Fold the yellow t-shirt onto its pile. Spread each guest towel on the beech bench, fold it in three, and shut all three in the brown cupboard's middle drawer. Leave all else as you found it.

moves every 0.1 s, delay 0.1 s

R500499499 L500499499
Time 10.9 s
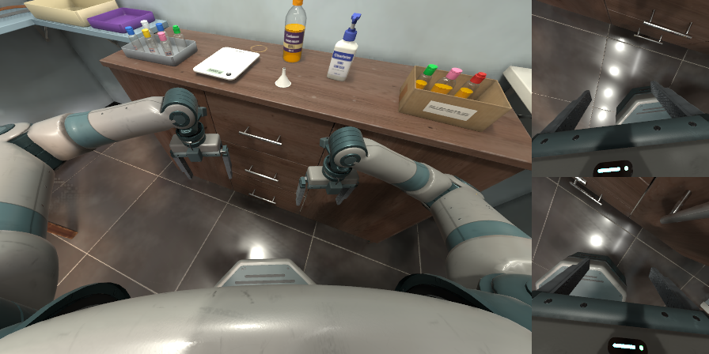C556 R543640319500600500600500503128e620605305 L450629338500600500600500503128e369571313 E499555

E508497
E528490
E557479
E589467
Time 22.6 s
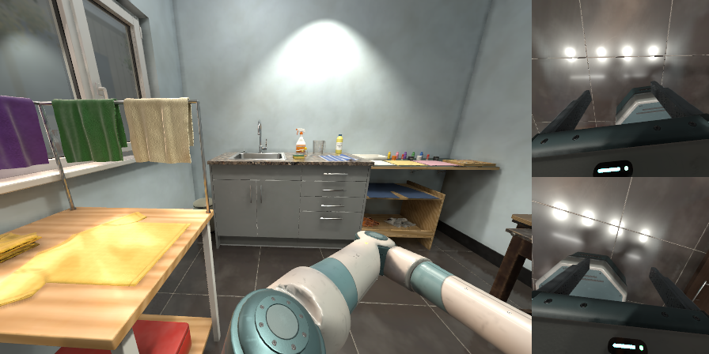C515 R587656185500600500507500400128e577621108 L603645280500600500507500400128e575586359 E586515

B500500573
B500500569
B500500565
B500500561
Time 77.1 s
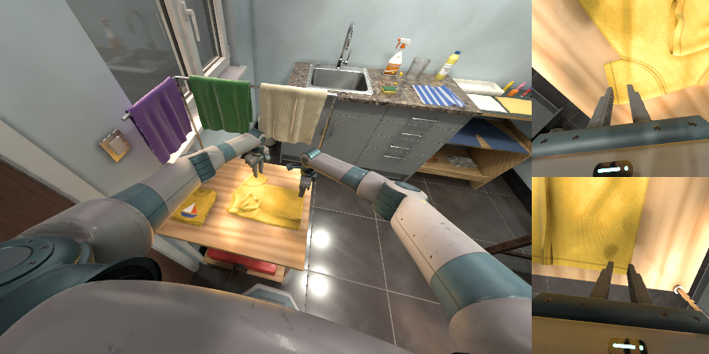C552 R545701377500600500524500597030e587605307 L487700408500600500430500429030e442607339 E514552

R500510499 L500510498
R500512498 L500512498
R500511498 L500510498
R500507499 L500503498
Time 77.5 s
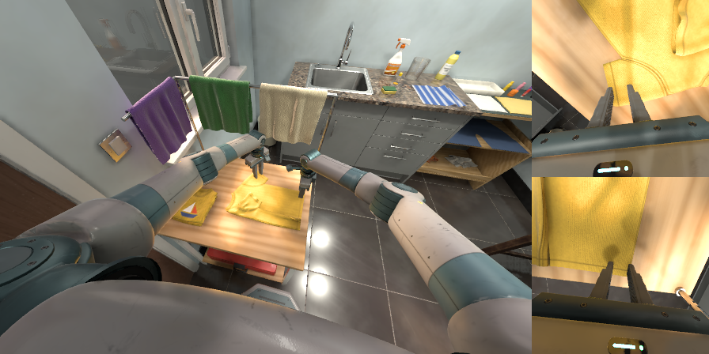C552 R545704377500600500524500597030e584607307 L487704408500600500430500429030e446608339 E514552

R500505499
hold
R500503498500499500494 L499501498500500500494
R500502497 L499501497
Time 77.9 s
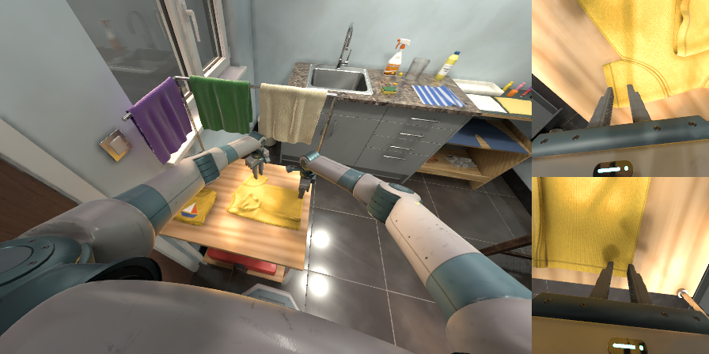C552 R545705377500600500523500597030e584607308 L487704409500600500430500429028e446608340 E514552

R500501496501500500495 L498502496500500500495
R499501495 L497502496
R499502495501500500494 L496502495500500501495
R499502494500500500500 L495501494
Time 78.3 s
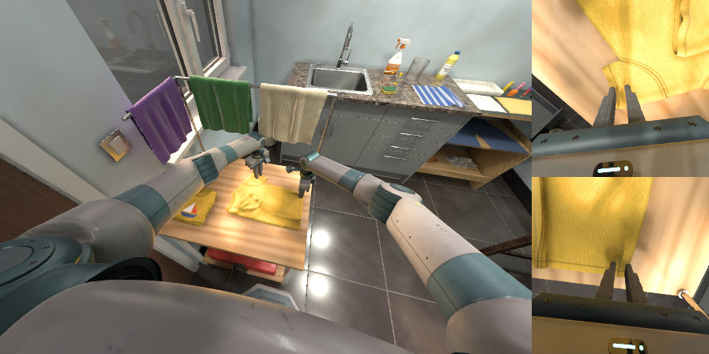C552 R545705377500600500523500597019e585607307 L487704409500600500430501429019e445608339 E514552

R499502494500500500496 L495501494500500500495
R499502493 L496502494
R499502494500500500497 L496502495499500500497
R499502493 L496501495
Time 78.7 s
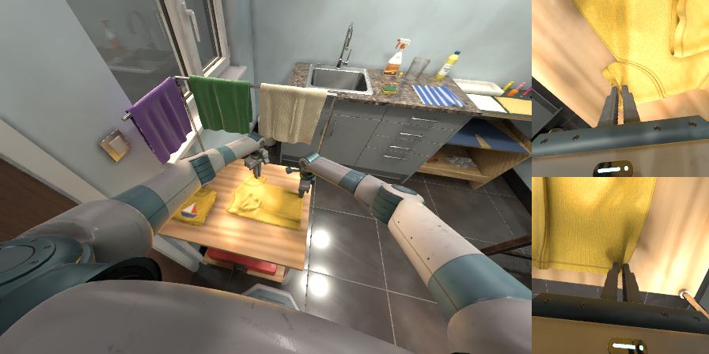C552 R544705375501600500523500597005e586607306 L486704407500600501430501429005e441609339 E514552

L496501495
R500502495
L497502496
hold
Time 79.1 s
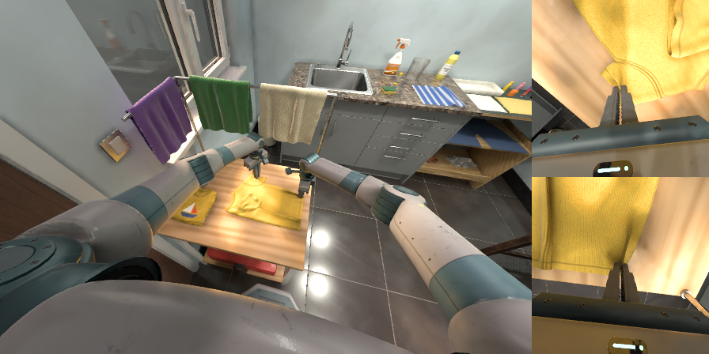C552 R544705374500600501523499597005e587608306 L485704407500600500430500429005e441609338 E514552

hold
hold
hold
hold
L499501497
hold
L499502497
hold
hold
hold
hold
L499501497
hold
hold
L499502497
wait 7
L499501497
hold
L499502497
hold
hold
hold
hold
L499501497
hold
L499502497
hold
hold
hold
hold
hold
L499501497
hold
L499502497
hold
hold
hold
hold
L499501497
hold
L499502497
hold
hold
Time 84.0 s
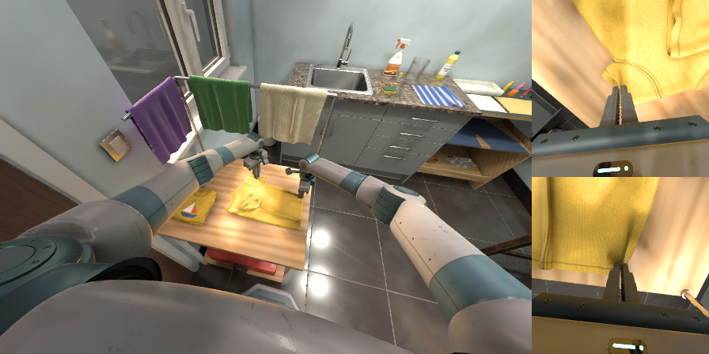C552 R544705374500600501523499597005e587608306 L485704407500600500430500429005e441610338 E514552

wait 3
R500501497 L499498497500499500500
R500500497501500500500 L499493497501497500500
R500498497502500500500 L498487495501494499500
R500496496503500500500 L499480494502492498500
R500494496503500500500 L498476493502490498500
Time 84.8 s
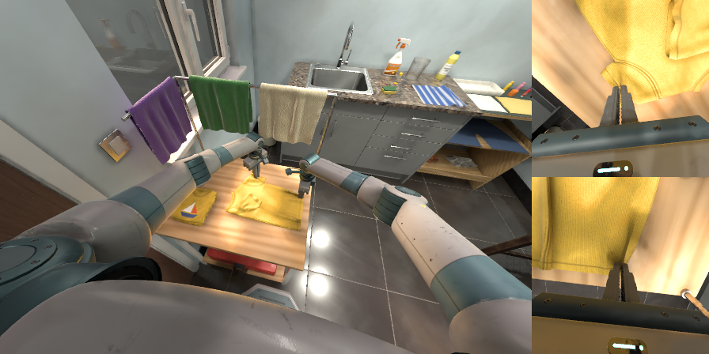C553 R544704373501600502523498597005e588608305 L485702405501600501434501425005e436610337 E514552

R500493495503500499500 L498475491502490498500
R500492495504500499500 L497475489502489498500
R499492495504500499500 L497477487502489498500
R499493495504500499500 L497478484502489498500
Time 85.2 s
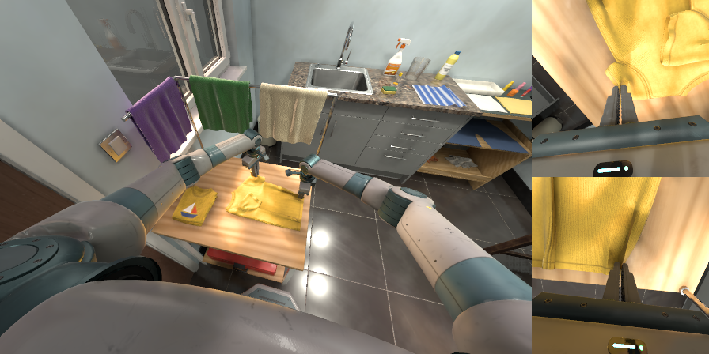C552 R544702373501600505523494597005e591608304 L484695403502600504441504419005e429610337 E514552

R499493494 L496479483502490498500
R499494494503500499500 L496480481502490498500
R499494493504500500500 L495482480502490498500
R498494492504500500500 L495485477502489498500
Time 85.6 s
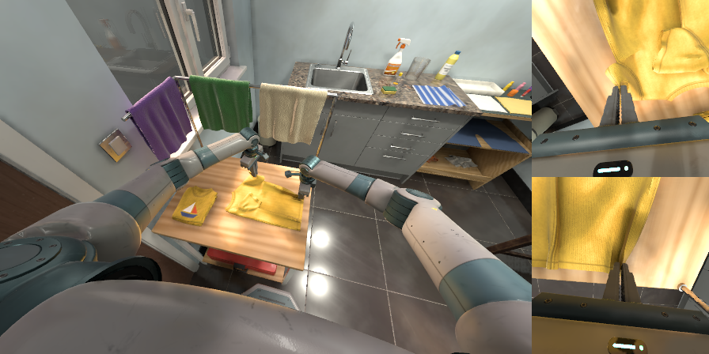C552 R543700371502600510523490597005e595607303 L483688398504600507452508412005e418611334 E514552

R499495492504500499500 L495486476502489498500
R499495492504500499500 L495487475502489498500
R499496491504500499500 L494489474502490498500
R498496491 L494491474502490498500
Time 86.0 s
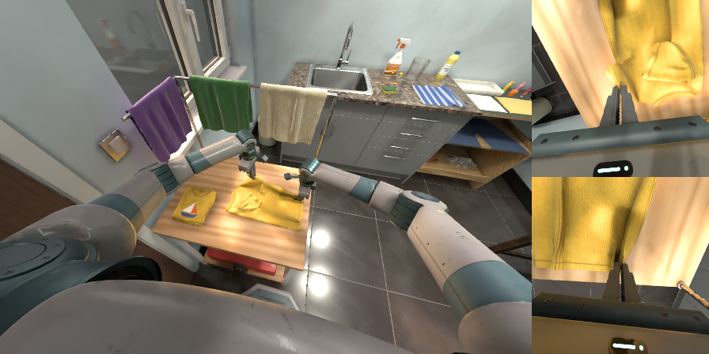C552 R543699369503599513523486596005e597608301 L481685391505599510462511408005e412613331 E514552

R498497490504500499500 L494494472502490498500
R498497491 L494495472502490498500
R498498490504500499500 L494498472502490498500
R498498490504500499500 L494499472502489498500
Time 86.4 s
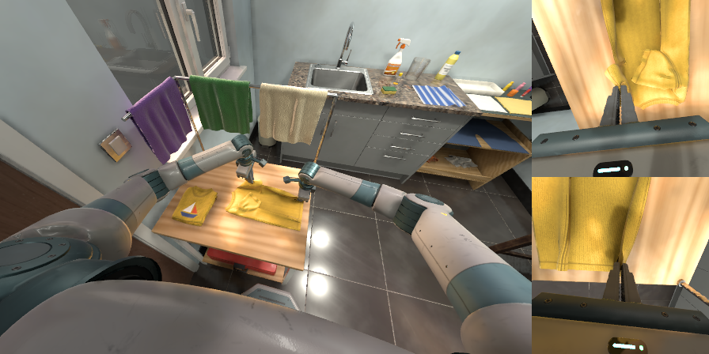C552 R542698367504598517523482596005e600609300 L479683383506599513473514405005e405615327 E514552

R499499490504500499500 L494502472502489498500
R499499490504500500500 L494504473502489498500
R499500490504501500500 L493506473502490498500
R498501490504500499500 L494508473501490498500
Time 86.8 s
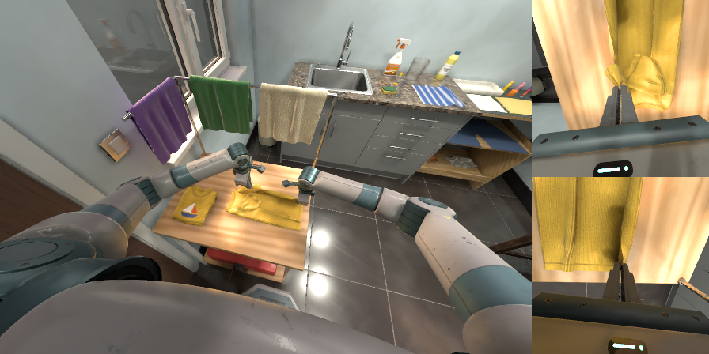C552 R542698364505598521523478595005e602610298 L477684375507598516485517403005e400618321 E514552

R497501490503500499500 L494509475502490498500
R498501491503500499500 L495512476502490498500
R498502492504500499500 L495514477502490498500
R499503492504500499500 L496515479502490498500
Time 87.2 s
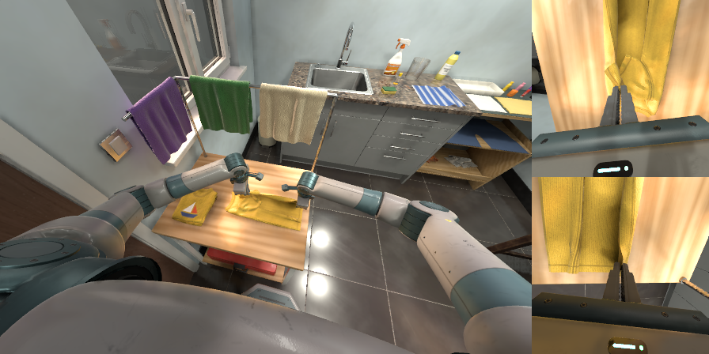C552 R541699361506597526523474594005e604612295 L475688366507598520497520402005e395623314 E514552

R499504492504500499500 L496516480502489498500
R499504492504500500500 L496518482502489498500
R499504492504500500500 L496519484502489499500
R499503493503500500500 L497518487502491499500
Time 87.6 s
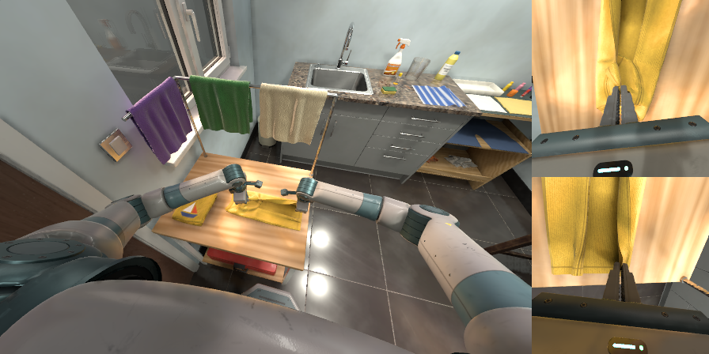C552 R541701359507595530523470593005e605614293 L474693361506597522509522403005e393626308 E514552

R499503495503500499500 L498517489502492499500
R500503496 L499513492502494499500
R500502497502500499500 L499510494502495499500
R500501497 L500506496
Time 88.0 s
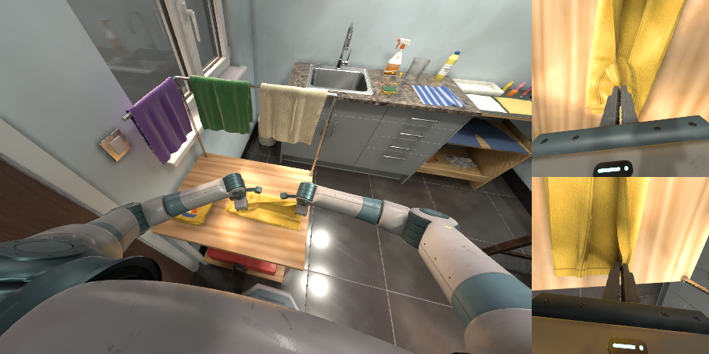C552 R540702358508594532522467592005e605615292 L473698358506597525517523404005e393629304 E514552

hold
L500501498500499500500
hold
L500499499
hold
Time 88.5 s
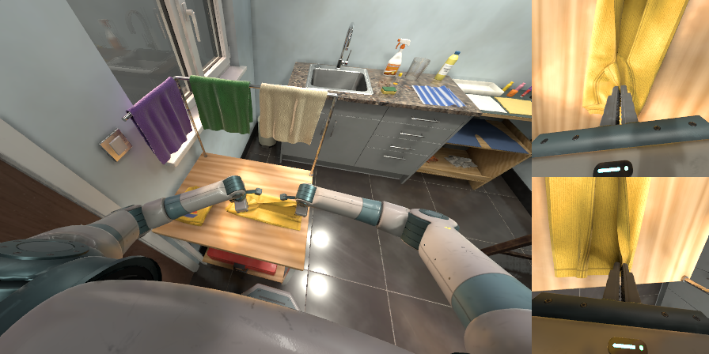C552 R540702357508594533522466592005e605615292 L473699358505597525519524405005e393630303 E514552

R500499499
hold
L501499500
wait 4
R500499498499500501503e499496504 L500499499499500500503
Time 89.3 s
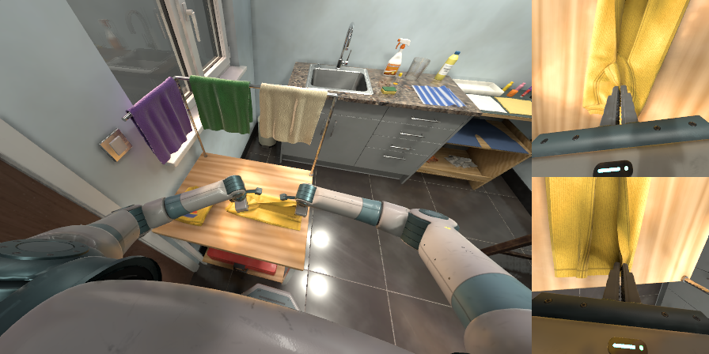C552 R540702358508594533522466592005e605615292 L473699358505597525519524405005e393630303 E514552

R500499497497500501512 L500499498498499500512
R500499496494500502500 L501499496496499500500
R499499494491500502513 L501499494494498501513
R499498493489500503500 L502499492492498501500
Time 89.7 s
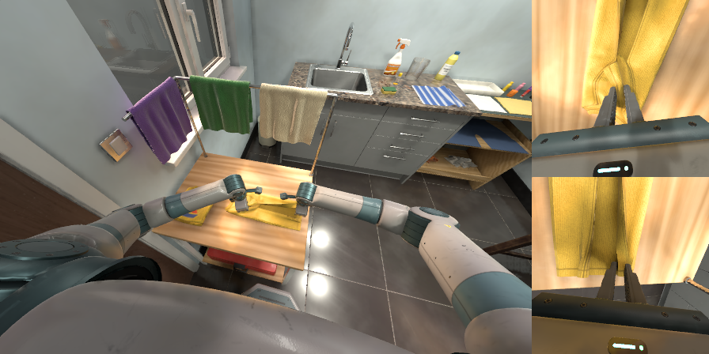C552 R540702357507595529522470593029e605614293 L473699358505597523519521404029e393630304 E514552

R498498491488500503500 L502499490491497502500
R498498489488500503500 L502499488491498502500
R497498487489500503500 L503499487492499502500
R496499485490500503500 L504500485492500502500
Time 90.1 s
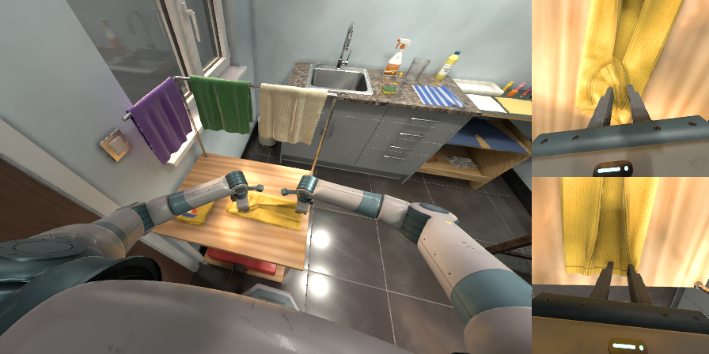C552 R540702354504599517523483596030e604612295 L474699355503599513521512403030e396630306 E514552

R496499483490500502500 L504500483492500502500
R496499482490500502500 L504500482492500502500
R496499482491500502500 L503500482493500502500
R497498484493500502500 L503499485494500501500
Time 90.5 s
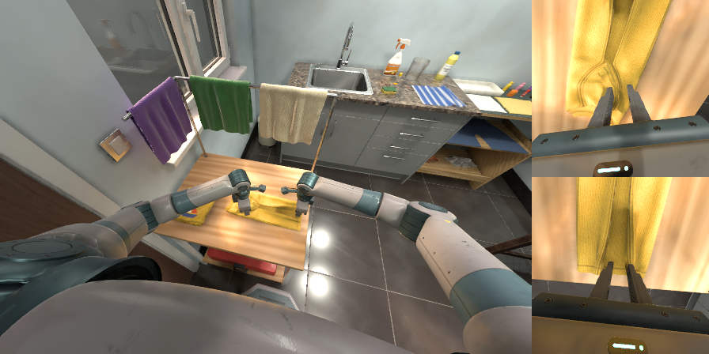C552 R538702349501600506523494597030e603612296 L475700350501600505521505402030e398631307 E514552

R497497487495500501500 L503498487496500501500
R498495489 L503495489
R498492490 L502493490
R499489491 L502490491
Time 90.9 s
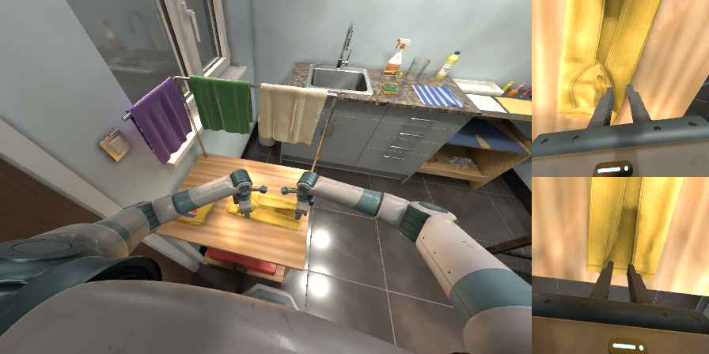C552 R537701345500600501523499597030e603612296 L476699346500600501521501402030e400631307 E514552

R499486493 L501488492
R499486494 L501487494
R500486495 L501487495
R500489496 L501489496
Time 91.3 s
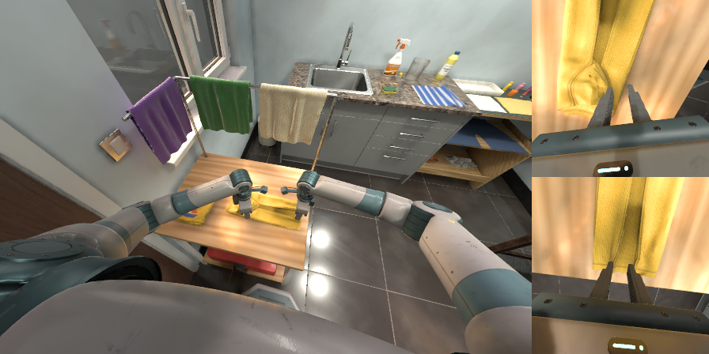C552 R537697343500600500524500597030e605611296 L476695344500600501521501402030e399631307 E514552

R500491497 L501491497
R500494498
hold
hold
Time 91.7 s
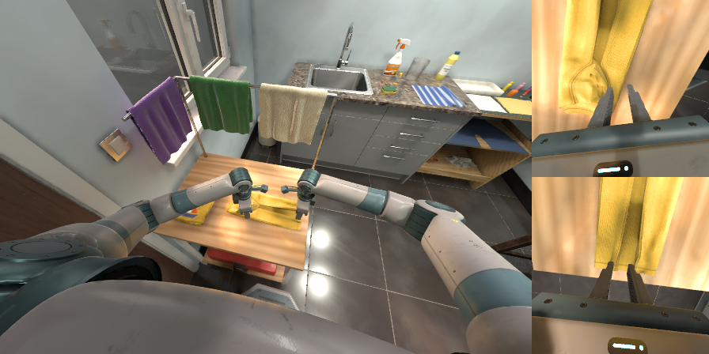C552 R537695343500600500523500597030e606610296 L476693344500600500521500402030e399630307 E514552

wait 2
R500499498500503501500 L502497502500503500500
R501498496501506501500 L504496505500506500500
R501496493502510501500 L507494509500511500500
R502495491502513500500 L510492513500515500500
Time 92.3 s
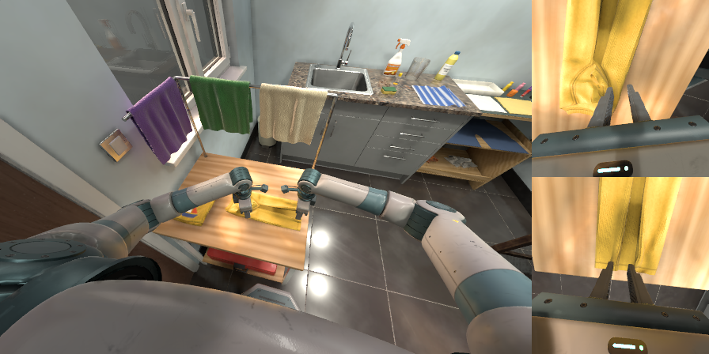C552 R537694342499600501527500596030e607610295 L477693345500600500518500402030e400629309 E514552

R502494490503516500500 L513491515500518500500
R502495489503519500500 L515490517500521500500
R501495488504520501500 L516490518500522500500
R501495488504521501500 L517490517500523500500
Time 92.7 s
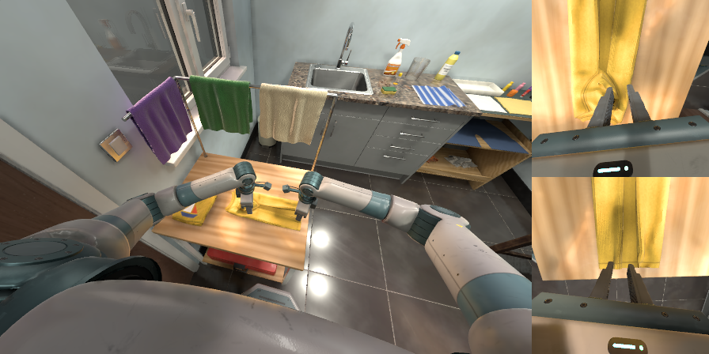C552 R537693340500600503541497591030e608612292 L480691349500600500501500400030e402627313 E514552

R501495489504521501500e505506490 L518491517500523500500
R501496490503521500500e504507491 L519492515500524500500
R501496491503520500500 L519493515500524500500
R501497491503520501503 L519494514500524500503
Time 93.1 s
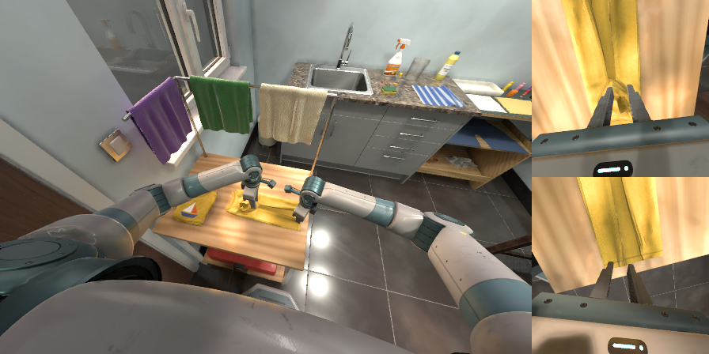C552 R538692337500600508561494579030e610615289 L485688355500600500476500403030e407624320 E514552

R501497492504520501500 L519495512500523500500
R500498493504521501500 L520495510500523500500
R500498495504520501500 L520496509501523500500
R500499495503520501500 L520497508500523499500
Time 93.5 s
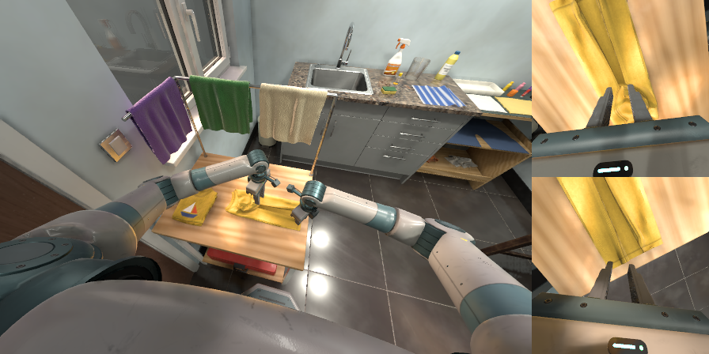C552 R538691335501599511577492564033e611618285 L491687359500600499452499413033e413621325 E514552

R500499497504519501500 L521498507500524499500
R499499498504518502500 L521499507500524499500
R499500498504517502500 L523500506500524500500
R499500499504516502500 L523500506499523500500
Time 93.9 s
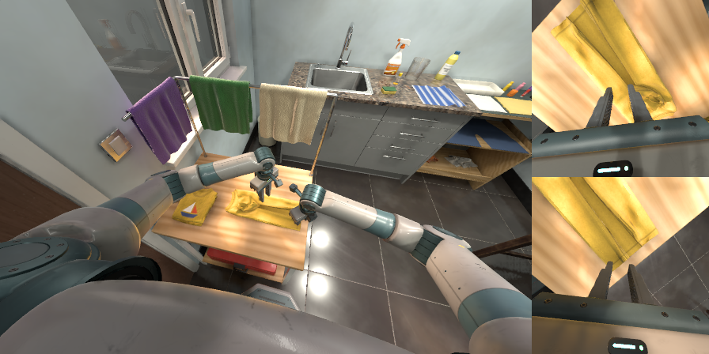C552 R538691333503599515589491546033e610621282 L498686362500600499431500428033e419618329 E514552

R498501498504516502500 L524500505499523500500
R498501499504516502500 L525501504499523499500
R497501498504516503500 L525502504500523499500
R497501499504516503500 L526502503500524499500
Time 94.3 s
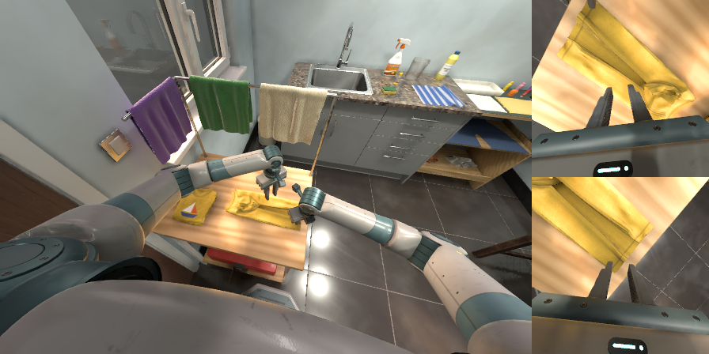C552 R537691333503598519596492526033e608626278 L506687364500600498413499451033e428615334 E514552

R497502499504516503500e495509493 L527502502500524500500
R497503499504516502500 L528503500499524500500
R498503500505516502500 L529504499499523500500
R497503500505516502500 L529504498499523499500
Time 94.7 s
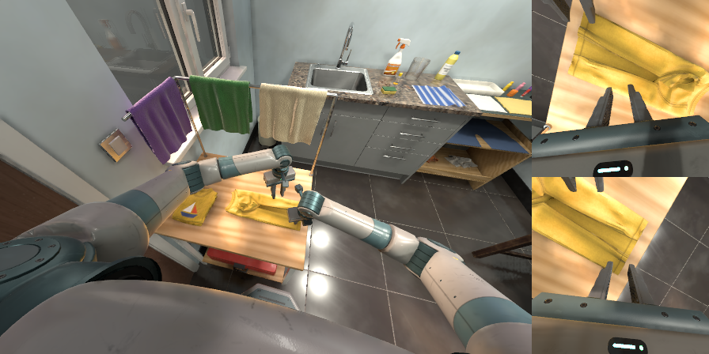C552 R536692333504598522599494511033e607628276 L514688365500600497404499472033e435614335 E514552

R497504500504517503500 L531504496500523499500
R497504500504516503500 L531506494500523499500
R497506500503515502500 L534509493500522499500
R496508501502513502500 L535514492500519500500
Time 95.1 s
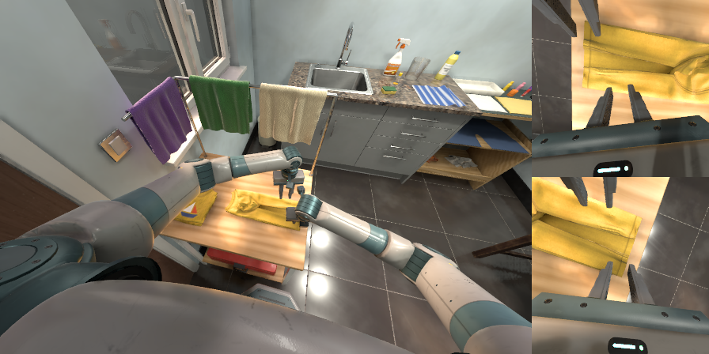C552 R535693334505597525600497493033e604632273 L523690364500600497400499497033e444612337 E514552

R495510501502510502500 L535518491500516500500
R495511501501508502500 L533520491500514499500
R496510501501506502500 L527518492500511499500
R497508500501505501500 L520514494501508499500
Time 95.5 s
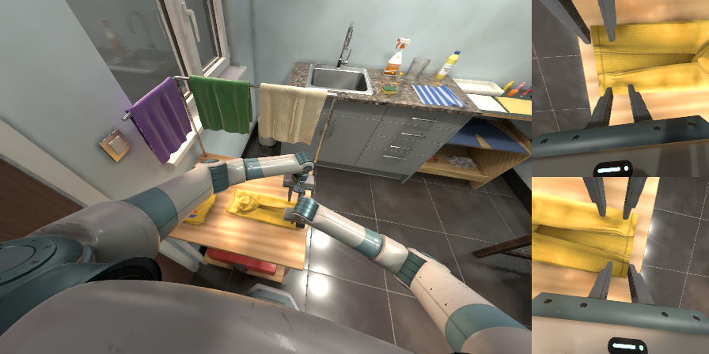C552 R534697334506596526598499479033e601635270 L535696361499600496402500518033e458613334 E514552

L512508496
hold
hold
hold
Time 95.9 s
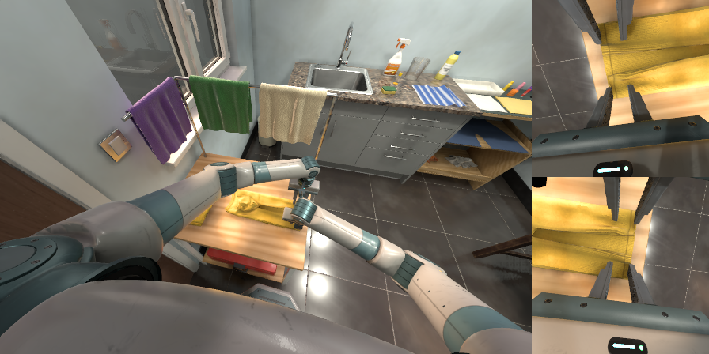C552 R533699334506596527597500476033e600636270 L539699360499600497403500523033e462613333 E514552

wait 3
R499499500 L498499499
hold
hold
R499499500
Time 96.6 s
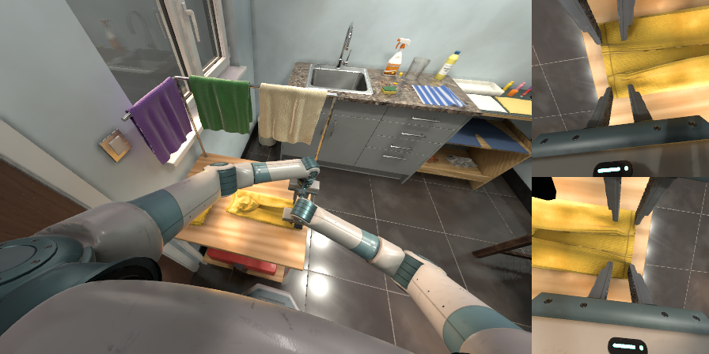C552 R533699335506596527597500476033e600636270 L539699360499600497403500523033e461614333 E514552

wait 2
R500502500 L499502499
R500506501 L499507499
R500511502 L500512499
R500512503 L500513499
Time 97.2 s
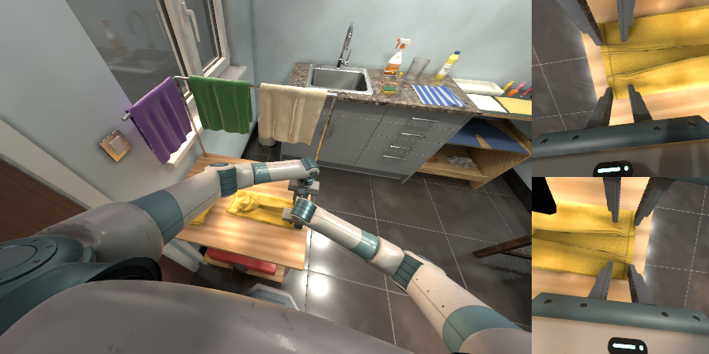C552 R533700335506596527597500476033e599636270 L539700360499600497403500523033e461614333 E514552

R500509502 L500512499
R500502500 L499506499
L499501498
L499499498
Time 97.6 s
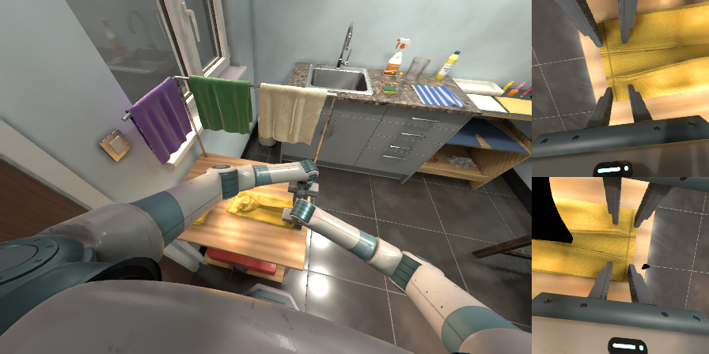C552 R533702336506596527597500476033e599637270 L539703360499600497403500523033e463615332 E514552

R499500500500500500493 L499500499500500500494
R497501500 L497501499
R496501501500500500495 L496501500500500500491
R495501500 L495501500
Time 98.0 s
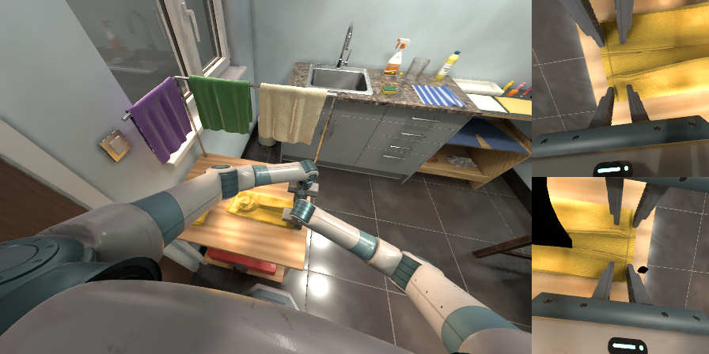C552 R533703336506596527597500476021e598637270 L539703360500600497403500523020e462615332 E514552

R495500501500500500495 L494501500500500500496
R495500501 L494501500
R495501501500500500494 L494501500500500500494
R495501501 L494502500
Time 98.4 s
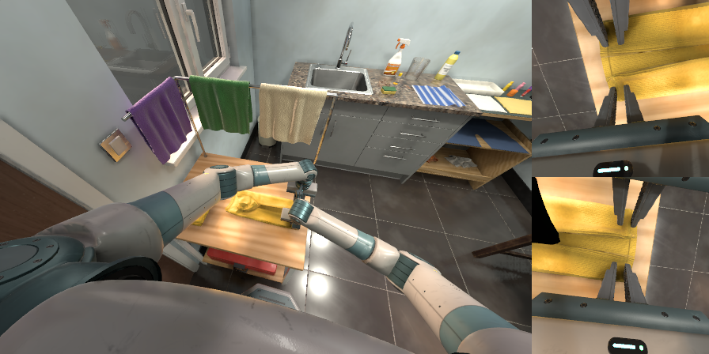C552 R532703337506596527597500476010e597637270 L538703361500600497403501523011e461615332 E514552

R495501500500500500497 L493502500500500501496
R495500500 L493501500
R496501500500500500495 L494502500
L495502500
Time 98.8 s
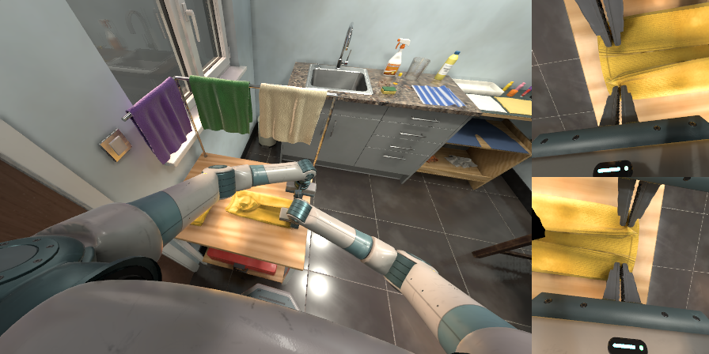C552 R530703337506596527597500476002e596638271 L537704361499600497403500523006e460615333 E514552

R498501500
hold
R499501500
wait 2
R499502500
hold
R499501500
hold
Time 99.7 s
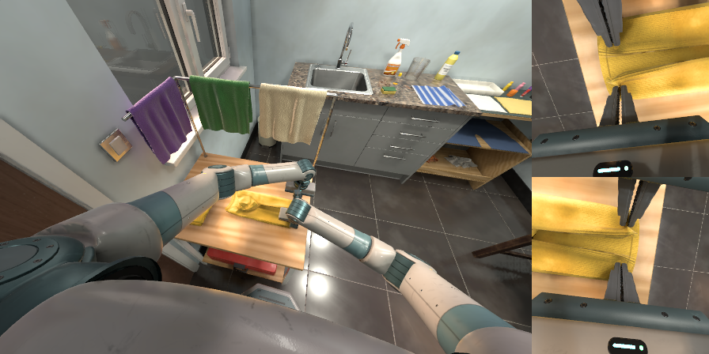C552 R530703337506596527597500476002e595638271 L536704361499600497403500523006e460615333 E514552

hold
hold
hold
R500502500 L498503500500500500500
hold
L497502499
R500501500
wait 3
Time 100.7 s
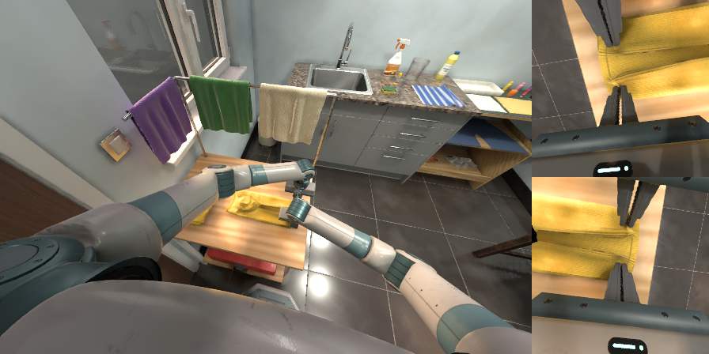C552 R530703337506596527597500476002e595638271 L536704361500600497403500523006e459616333 E514552

R499502500
hold
hold
R500501499
hold
R500502499
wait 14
R500501499
hold
R500502500
hold
hold
R500501499
hold
R500502499
hold
hold
hold
hold
hold
hold
hold
R499500500 L498501500
R499498500 L498499500
R499494500 L497495500
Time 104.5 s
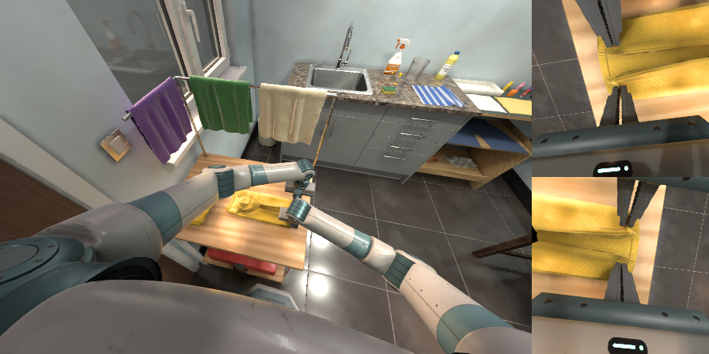C552 R530703337506596527597500476002e595638271 L536704361500600497403500523006e459616333 E514552

R498491500 L497492500
R498487500 L496488499
R497486500 L497486499
R497486499 L497486499500500500495
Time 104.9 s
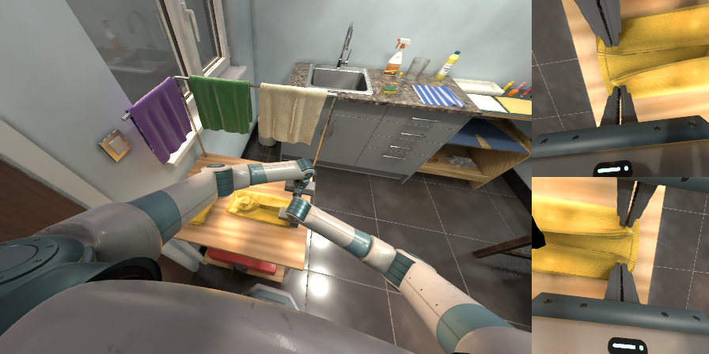C552 R530701337506596527597500476002e595637271 L535702361499600497403500523004e458615333 E514552

R497487499 L498487500
R498490500 L498490500499500501500
R499493500 L499492500
hold
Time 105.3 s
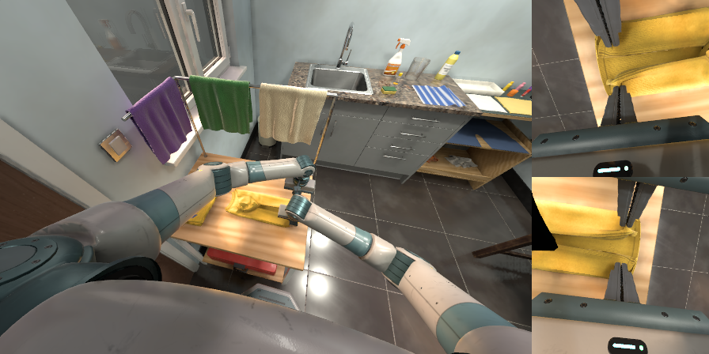C552 R529697337506596527597500476002e595637273 L535698361499600496403500523003e457613335 E514552

R500497499
R500498499500499500500
hold
hold
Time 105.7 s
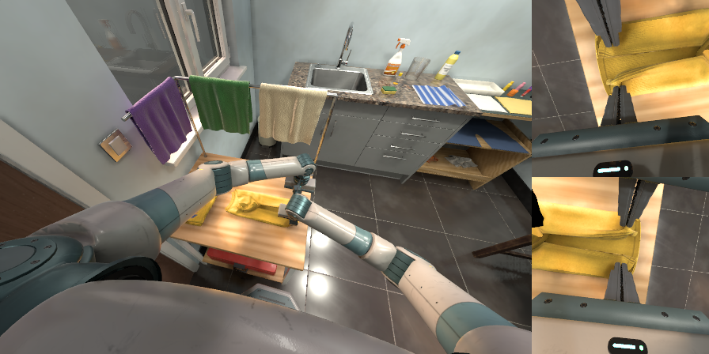C552 R529696337506596527597500477002e595637273 L535697361499600496403500523003e457613335 E514552

L499499499
Re500497504
R499499499e506489512
Re511479521
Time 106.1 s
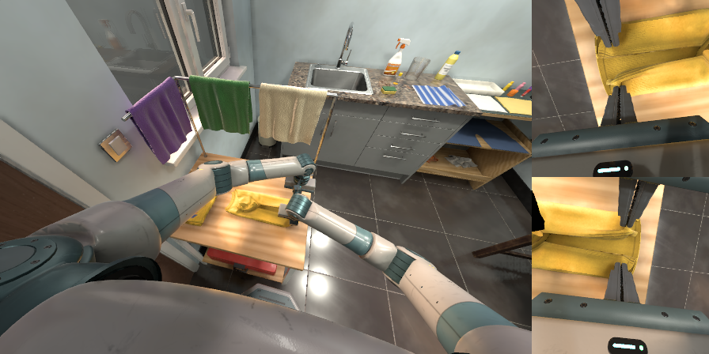C552 R529696337506596527597500477002e596636274 L535697361499600496403500523003e457613335 E514552

Re515472529
Re515467532
Re514465533
Re511464533
